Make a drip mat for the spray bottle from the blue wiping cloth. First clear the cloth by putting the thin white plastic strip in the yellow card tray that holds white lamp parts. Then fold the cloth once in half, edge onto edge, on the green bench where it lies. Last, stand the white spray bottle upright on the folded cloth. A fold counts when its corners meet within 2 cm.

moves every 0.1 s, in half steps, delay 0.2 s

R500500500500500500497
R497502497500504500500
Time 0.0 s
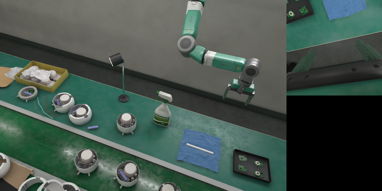C545 R639706456500600500406500535110e569654506

R490506492500510500494
R482512486500520500500
R475516481500528500493
R470520477500534500500
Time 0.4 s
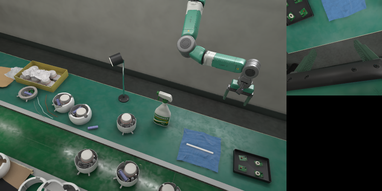C545 R638707454500600500409500542101e569654507

R467522474500536500493
R466522471500538500500
R466522471500540500493
R466524471500540500500e497502503
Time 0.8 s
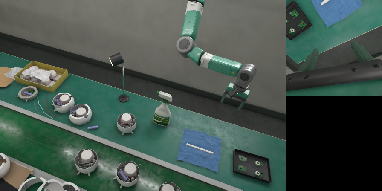C545 R632711449500600500422500562087e568656508

R466524471500540500493
R465522470497540501500
R466522473499540502493
R466522473500538500500
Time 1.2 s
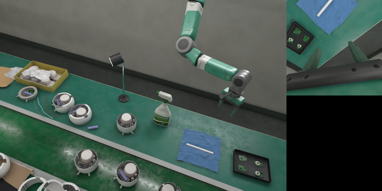C545 R625716444500600500442500581073e568657509

R466522471500538500494
R466522471498540499500
R468522472497540501493
R468524472500538500500
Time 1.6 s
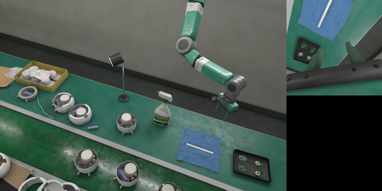C545 R618721438500600500466500594060e569658509

R466524473500538500493
R465522470500538500500e504490491
R466522473499540502493e505490489
R466522471499540502500e507488488
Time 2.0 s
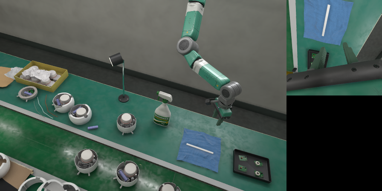C545 R611725433500600501492499600046e571657508

R466522471500540500494
R466520471498538499500
R471520475498534499497
R473518481499528502500
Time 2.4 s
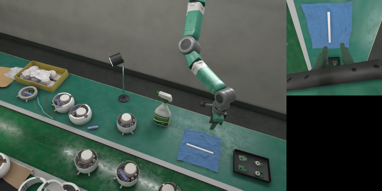C545 R605730427500600500519500598033e573654505

R481512484500522500500
R489506489500514500500
hold
hold
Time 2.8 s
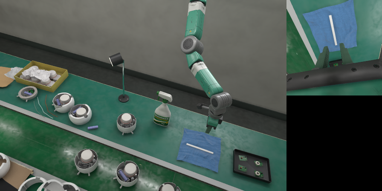C545 R601732423500600500535499594030e575652503

hold
hold
R500504500
R500512500e497512501
R500526500e497526501
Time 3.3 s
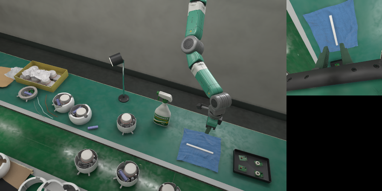C545 R601732423500600500535500594030e575652503

R497538501e497542501
R500548500e502546501
R500558500e504548500
R500558500e504548500
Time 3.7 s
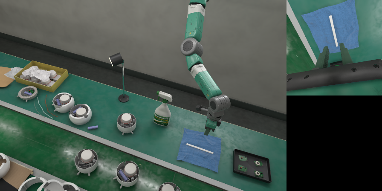C545 R600738423500600500535500594030e575659503

R500550500e500548500
R501548498e500548500
R500548500e500548500
R500548500e500546500
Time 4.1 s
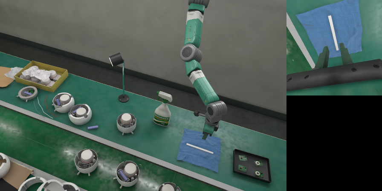C545 R601749423500600500535500594030e576668503

R500546500e499546502
R500546500e499546502
R500544500e499546502
R500546500e500546500
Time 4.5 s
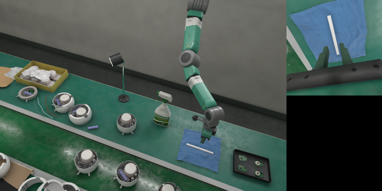C545 R601759423500600500535500594030e576678503

R500546500e500546500
R500546500e499546502
R500544500e497546501
R500540500e496546500
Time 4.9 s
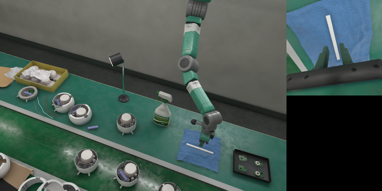C545 R601768423500600500535500594030e576687503

R500532500e493548501
R500520500e495534502
R500508500
hold
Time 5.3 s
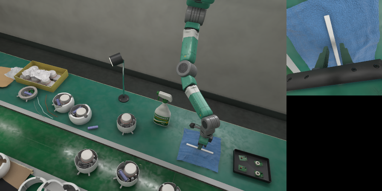C545 R601775423500600500535500594030e575696503

hold
hold
R500502500
hold
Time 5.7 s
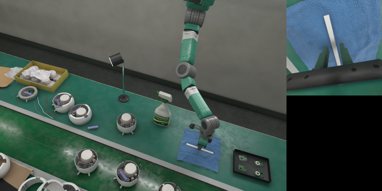C545 R601776423500600500535500594030e575695503

R500504500
R501506498
R501508498
R501508498499502502500
R501508498
R501508498
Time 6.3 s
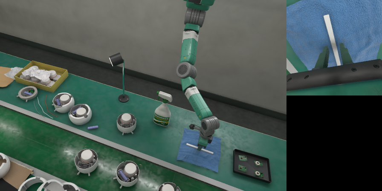C545 R601777423500600500535500594030e576695503

R501508498
R500510500
R500512500
R500514500
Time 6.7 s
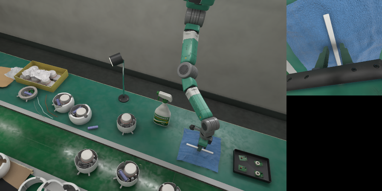C545 R601778423499600500536500593030e578695502

R500512500
R500512500
R500500500
hold
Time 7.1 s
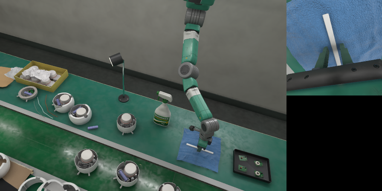C545 R601780423499600500536500593030e579694502

hold
hold
hold
hold
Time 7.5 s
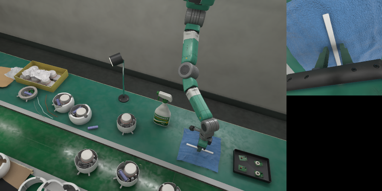C545 R601780423499600500536500593030e579695502

R500498500
R500496500498500499497
hold
R499500502500500500497
hold
R500500500500500500497
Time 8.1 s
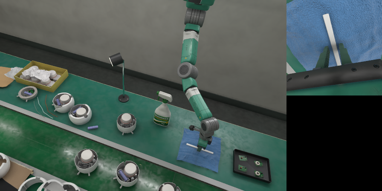C545 R601779423500600499536501593024e578695503

hold
R500500500500500500497
hold
R500500500500500500497
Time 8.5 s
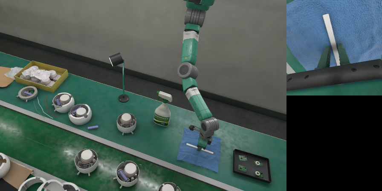C545 R601779423500600499536501593018e578695503

hold
R500500500500500500497
hold
R500500500500500500497
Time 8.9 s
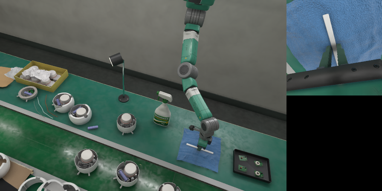C545 R601779423500600500536501593013e578695503

hold
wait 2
R500482500
R497460503
R485434509
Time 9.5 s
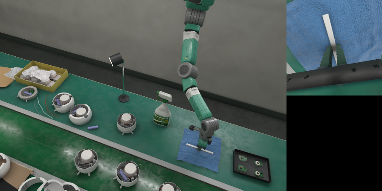C545 R601778423500600500536501593012e577695503

R475418518
R463406526
R459402533503498499500e437508528
R455400536e437502526
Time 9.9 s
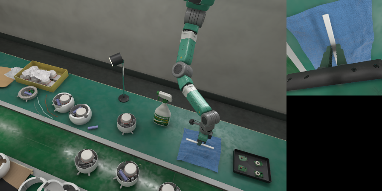C545 R597763426500600499536501593012e567698508

R453400535e445498523
R453400535e453494520
R451400536502498501500
R449402535
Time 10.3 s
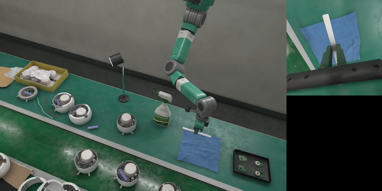C545 R588743433500600499535501594012e556699513

R448402537e441472513
R447406541e420450511
R441406543502498501500e406432514
R441408545e404424517
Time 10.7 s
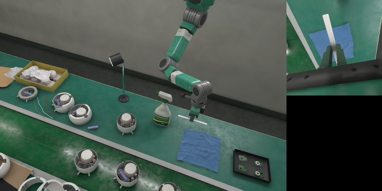C545 R578724440500600499534501594012e545694516

R441412545e407416523
R438414546e410408530
R435414549503498499500e411398539
R434416551e416392548
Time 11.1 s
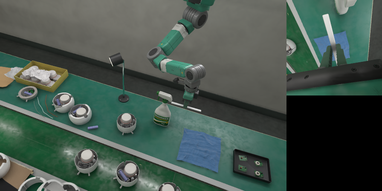C545 R566707449499600499534501594012e526678520

R434418551e424390553
R433420553e431382563
R431422552501498498500e442380569
R429424553e451374577
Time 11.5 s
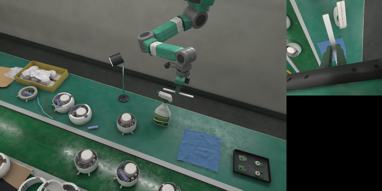C545 R553691459499600500533501595012e511657531

R428424555
R428426555e475378587
R429426553e484394582
R429432553502498501500e493404581
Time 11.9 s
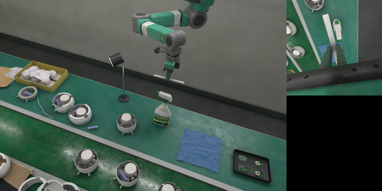C545 R539676470500600499532501595012e503635546

R440440547e498436568
R450452538e501454550
R463464526e500480532
R481482514e500492515
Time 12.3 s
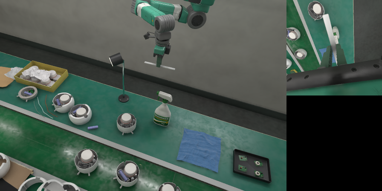C545 R527664479500600500531500595012e502620560

hold
R500500500
hold
hold
B500498500
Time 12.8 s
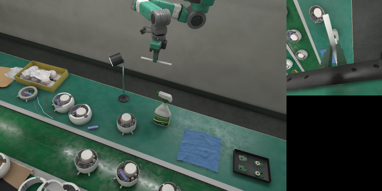C545 R524662481500600500531500595012e502619563

B500493500
B500485500
B500477500
B500469500
B500461500
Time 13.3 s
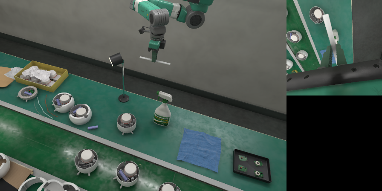C545 R520662482500600500531500595012e497619565

B500455500
B500450500
B500444500
B500440499
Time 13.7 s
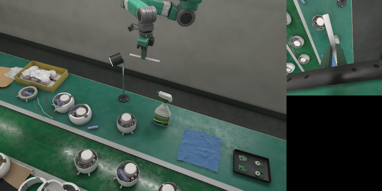C545 R504662488500600500531500595012e479619571

B500436499
B500433500
B501430500
B501429500
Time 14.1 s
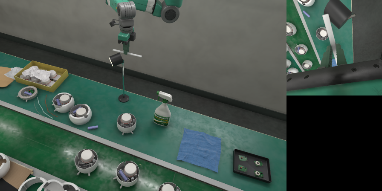C545 R479662498500600500531500595012e453619581

B500430500
B500431500
B500431500
B500434500
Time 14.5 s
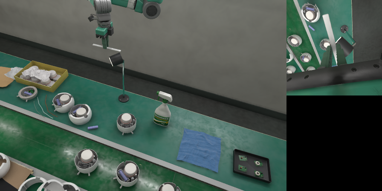C545 R450662509500600500531500595012e424619592

B500437499
B500441499
B500446500
B500452500
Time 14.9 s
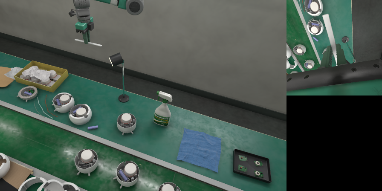C545 R423662519500600500531500595012e398619602

B501458500
B501466500
B500473500
B499480500
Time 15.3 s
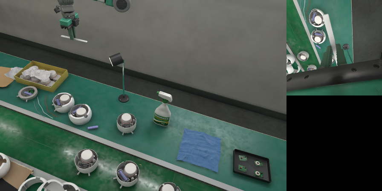C545 R403662526500600500531500595012e380619609

B500488500
hold
hold
hold
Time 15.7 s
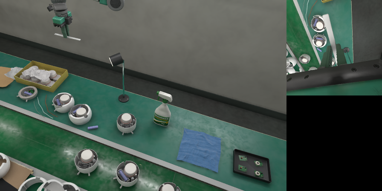C545 R397662529500600500531500595012e375619611

hold
hold
R497502501
R487512510
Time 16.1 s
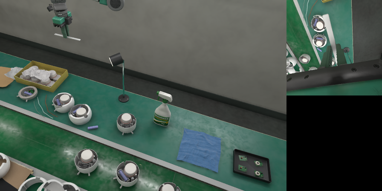C545 R397662529500600500531500595012e375619611

R471526523
R452542539
R437554550
R428562559e494538573
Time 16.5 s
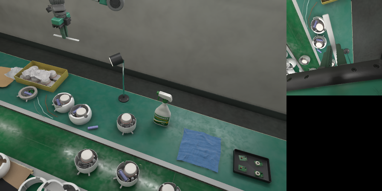C545 R392666533500600500531500595012e374623616

R424568564e498540575
R422572563e501542572
R421574561e504542569
R423574562
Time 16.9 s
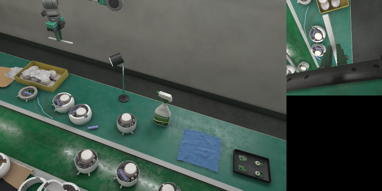C545 R377679544500600500531500595012e373631630

R426574560
R427578559
R428580555e512540546
R430582556e513538542
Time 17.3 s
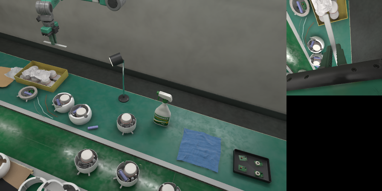C545 R362695556500600500531500595012e374640642

R432584555e512540533
R435588553e512540529
R436590552e513544522
R436592552e511544515
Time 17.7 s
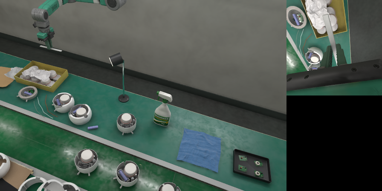C545 R349711567500600500531500595012e377648649

R440592547e510542508
R441598545e509544504
R443596544e508544497
R447594541e507544492
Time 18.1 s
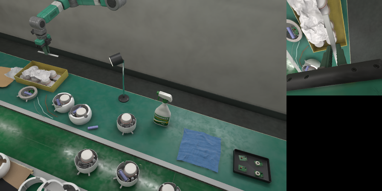C545 R336730577500600500531500595012e379657651

R453588537e507542488
R463570528e505534487
R473550519e505524489
R485526509
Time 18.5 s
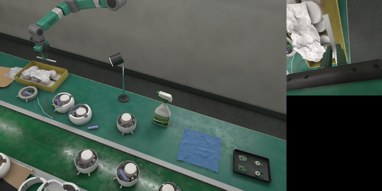C545 R327747585500600500531500595012e380665649

R495510502
hold
hold
hold
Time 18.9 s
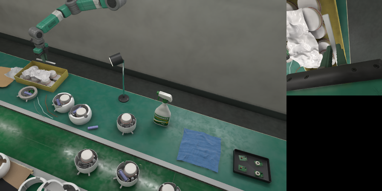C545 R325751586500600500531500595012e380667648

hold
R500514500
R501532498
R503552499
R503564499
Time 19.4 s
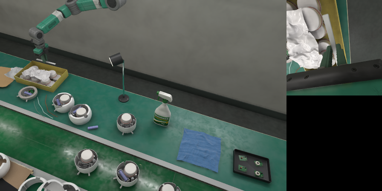C545 R325754586500600500531500595012e381669647

R502576501e506536474
R500582500e506536470
R500574500e508534471
R500564500e509532473
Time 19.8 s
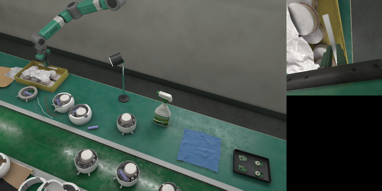C545 R325768586500600500531500595012e382676642

R500546500e506522479
R500532500
R500516500
hold
